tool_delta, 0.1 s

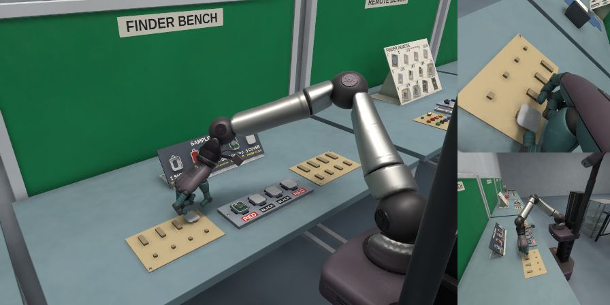R -105 596 808, -2 100 -2, -78 -3 -63, 28, tips 16 17 107, 16 77 107, 6 44 74, -10 40 66, -22 39 60. Base. Camera 625, -1 46 89, 100 1 0

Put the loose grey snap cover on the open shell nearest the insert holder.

R498506508503499504501t500499500i499500500m500500500l500500500 B500500500
